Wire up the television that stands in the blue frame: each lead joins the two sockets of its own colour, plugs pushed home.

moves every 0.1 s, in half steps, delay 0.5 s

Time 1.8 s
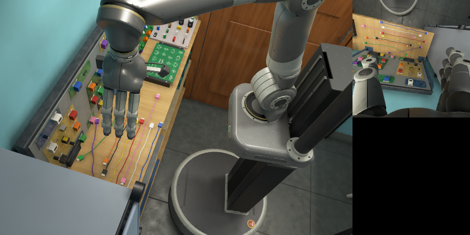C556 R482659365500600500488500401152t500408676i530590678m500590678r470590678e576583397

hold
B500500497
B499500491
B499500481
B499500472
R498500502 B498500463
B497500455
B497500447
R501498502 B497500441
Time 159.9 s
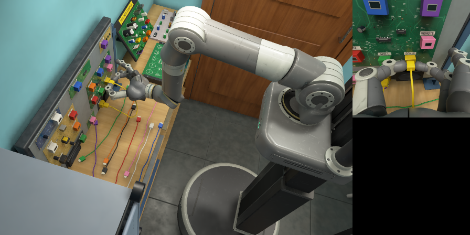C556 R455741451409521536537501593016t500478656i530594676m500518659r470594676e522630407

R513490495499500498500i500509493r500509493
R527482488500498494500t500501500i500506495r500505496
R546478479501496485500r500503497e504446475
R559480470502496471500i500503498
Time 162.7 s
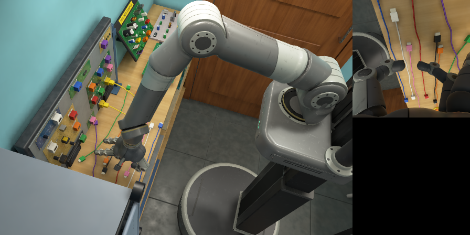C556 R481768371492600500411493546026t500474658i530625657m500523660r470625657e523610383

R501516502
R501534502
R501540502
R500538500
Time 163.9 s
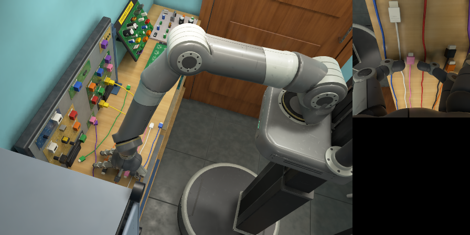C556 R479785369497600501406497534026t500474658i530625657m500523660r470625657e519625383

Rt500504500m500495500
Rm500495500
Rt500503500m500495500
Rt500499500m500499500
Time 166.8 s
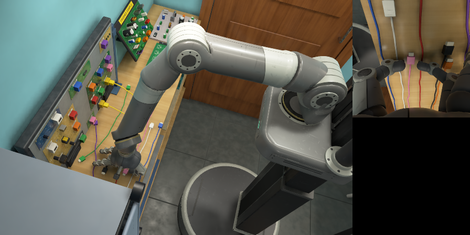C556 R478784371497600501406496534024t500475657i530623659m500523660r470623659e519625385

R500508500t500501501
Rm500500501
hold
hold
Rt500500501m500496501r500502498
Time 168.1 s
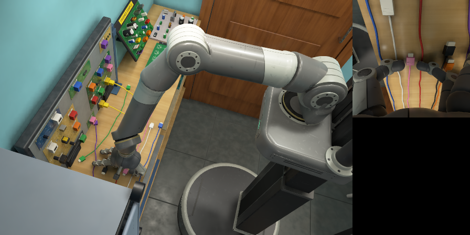C556 R478786372497600501406496534025t500474658i530625657m500522660r470621660e519627385

Rt500499501i500503497m500497502r500506494
R500506500t500499501m500502502
Rt500502501i500506496m500499501r500508493
Rt500505500i500494505m500496499r500502499
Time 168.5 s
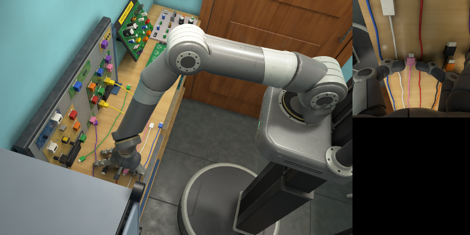C556 R478786372497600501406497534021t500475657i530623658m500519659r470620661e519627385

Rt500505499m500495498r500496503
R500506500t500505499i500492506m500494498r500493506
R500502500t500505499i500492506r500492506
R502494499i500492505r500492506
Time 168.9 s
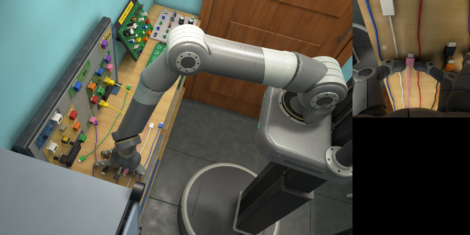C556 R478786372497600501406496534016t500476657i530622659m500515658r470618663e519627385

R506488498i500492505m500494498r500494504
R511482496t500505499i500492505
R515474495t500505498i500492505
R519472493i500492505m500493497r500502499
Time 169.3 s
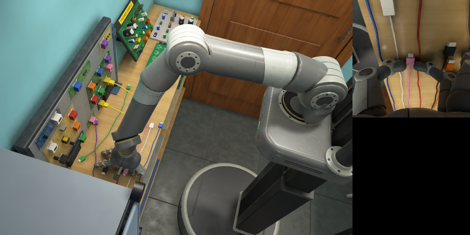C556 R478786371497600501406497534014t500478657i530616664m500515658r470616664e519627385

R517476494i500492504
R512484498
hold
R502500499i500497501
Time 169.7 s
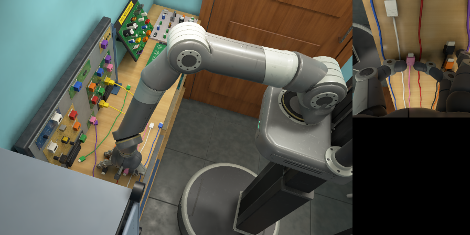C556 R479783371496600501406496534013t500479657i530607670m500515659r470606671e520624384

hold
hold
R500496500
R498486501496506501500
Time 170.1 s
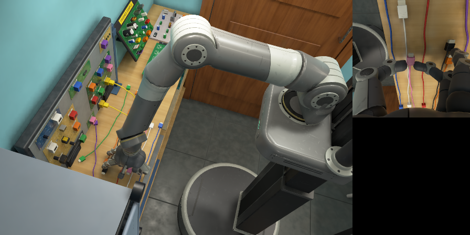C556 R483778370496600501406496534013t500479658i530598675m500515659r470607671e521618383

R497472499493512505500
R493458498489522510500
R489450498487534517500
R482448496486542524500
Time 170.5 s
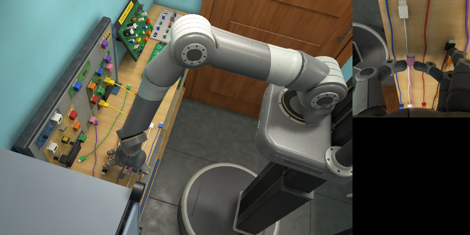C556 R483778370497600501406496534013t500479658i530595676m500515659r470608670e521618383

R476450494488546530500
R473450497492546535500
R470450500496544536500
R470452507500544536500
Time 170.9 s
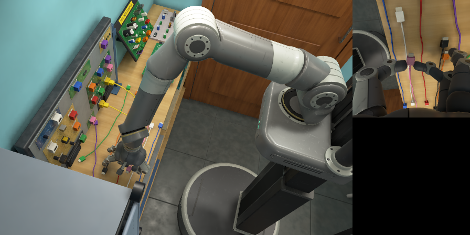C556 R482772369492600497410494543013t500479658i530595676m500515659r470608670e523612385

R471452513502542535500
R471450519502540535500e535502391
R471450526503538537500e533510403
R473450531503536537500e528514424
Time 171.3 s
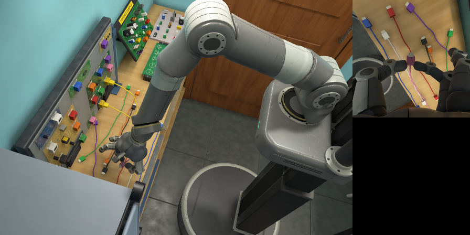C556 R476761368468595494433482572013t500479658i530595676m500515659r470608670e528601374

R476452539500534536500e520516444
R479452548497532539500
R482454556496530542500
R484456561492528543500
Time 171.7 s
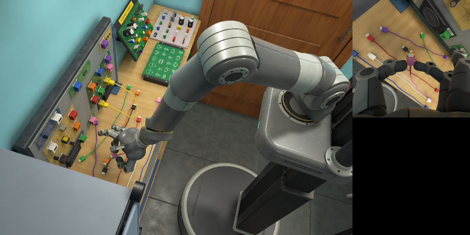C556 R469749372445583508466469589013t500479658i530595676m500515659r470608670e535598351

R487460564491526546500
R489462568493526550500e478554493
R487466571493526551500e475568490
R485470569496526553500e473578491
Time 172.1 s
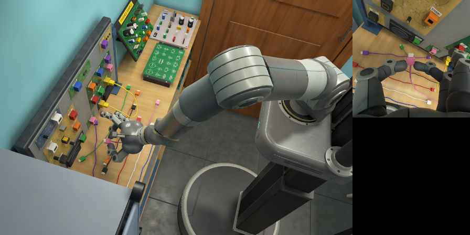C556 R463737380428565524500465594013t500479658i530595676m500515659r470608670e539600340

R481474571498526552500e475586490
R473480565502526546500e478588493
R466486553506524538500e481580501
R464496536505518526500e484560508
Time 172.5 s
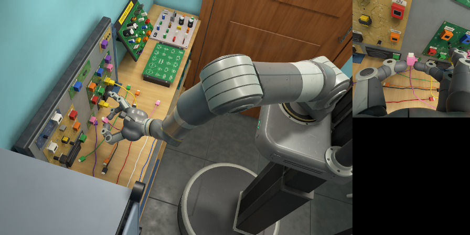C556 R460727395416540537530477593013t500479658i530595676m500515659r470608670e536607339

R468500522505512513500
R481500511
hold
hold
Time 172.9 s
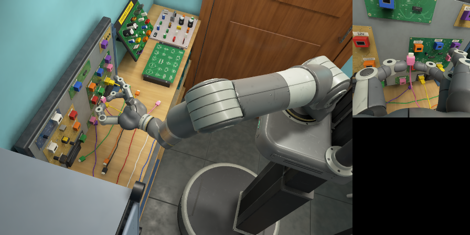C556 R456720409415512551551494586013t500479658i530595676m500515659r470608670e530623338

hold
hold
hold
hold
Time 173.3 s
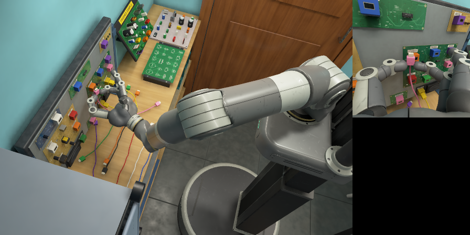C556 R449718416421496561561500579013t500479658i530595676m500515659r470608670e528631340

hold
hold
hold
hold
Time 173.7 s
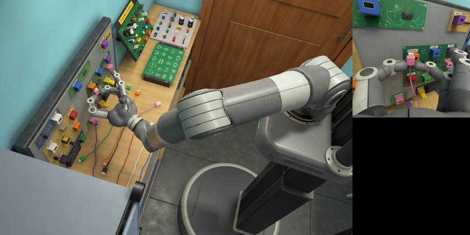C556 R449718417421496561561500579013t500479658i530595676m500515659r470608670e528631340

R492500507498500501500
R485498512497500499500t500504499m500494498
R484498514t500503499m500495498
R485498512499500498500i500501500
